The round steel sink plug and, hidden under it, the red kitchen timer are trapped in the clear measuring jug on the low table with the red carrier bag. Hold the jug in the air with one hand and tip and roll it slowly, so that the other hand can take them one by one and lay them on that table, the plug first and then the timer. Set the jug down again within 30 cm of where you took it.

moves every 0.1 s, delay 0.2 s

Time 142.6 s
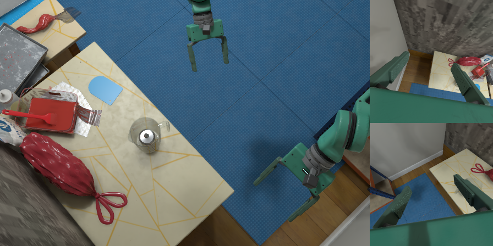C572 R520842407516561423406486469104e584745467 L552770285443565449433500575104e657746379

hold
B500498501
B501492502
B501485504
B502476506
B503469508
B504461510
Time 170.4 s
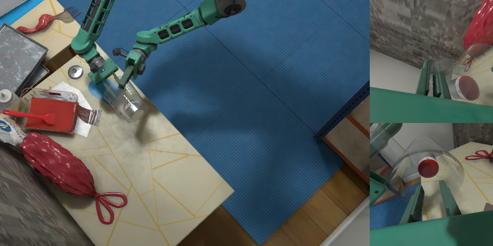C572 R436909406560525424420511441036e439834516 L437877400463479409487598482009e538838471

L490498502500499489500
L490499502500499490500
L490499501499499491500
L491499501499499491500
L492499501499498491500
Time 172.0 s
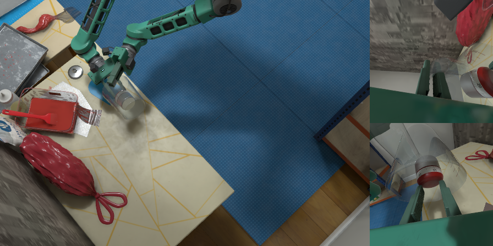C572 R436909406560525424420511441036e438834516 L428876401462491408520596482009e535838471

R491507512
R491507511
R492506511
R492506511
R495504507 L500499500500499500500
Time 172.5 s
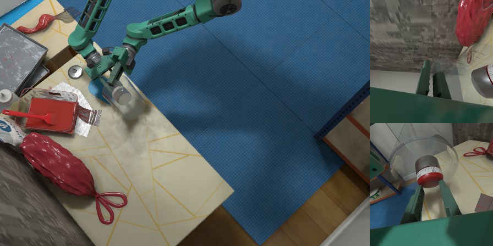C572 R432912412560524424420511441036e437834517 L428876402462491408520596482009e535838471

L500499499
L502501495503500502500
L505503492506500504500
L509505489508500506500
L510506488510500507500
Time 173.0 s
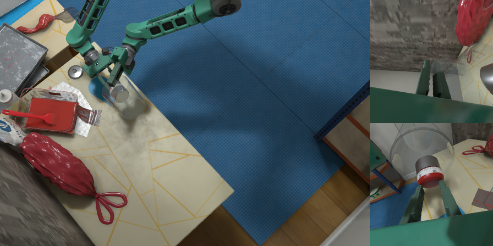C572 R429914415560524424420511441036e436834517 L428876401463492407519597483009e535838471

L510507486511500508500
R500500500500500500536 L510508485511500509500
L510510486511500509500
L511511486512500508500
L510511488512500508500
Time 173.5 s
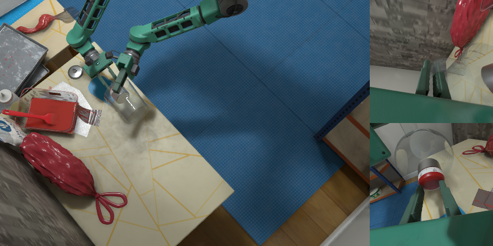C572 R429914415560525424420511441036e436834517 L433880395463503407507600500009e540839471

L509511489511500508500
L507510490509500507500
L505508492508500506500
L503505495
hold
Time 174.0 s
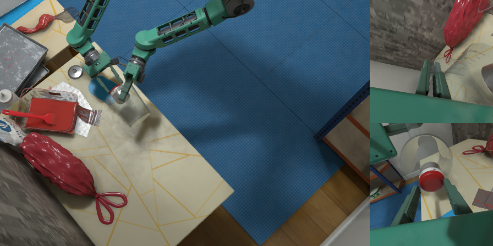C572 R429914416560525424420511441056e436834517 L437885389462514409494598518009e545839472

L500500500501500500500
hold
hold
hold
R503500494
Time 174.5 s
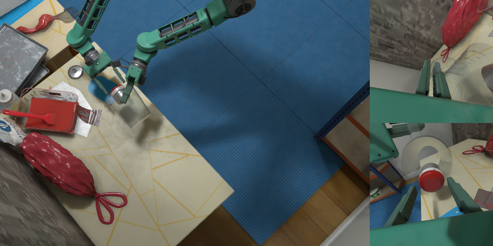C572 R429914416560525424420511441072e436834517 L438887388461518410490597524009e546839472

R507500489
R509500485
R508500486
R505499491
hold
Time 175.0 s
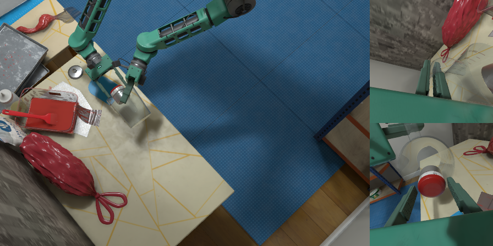C572 R432914411560524424420511441072e435834515 L439887388461518410490597524009e546839472

hold
R499500500500500500460
R499500499500500500460
R499500499500500500460
R500500499
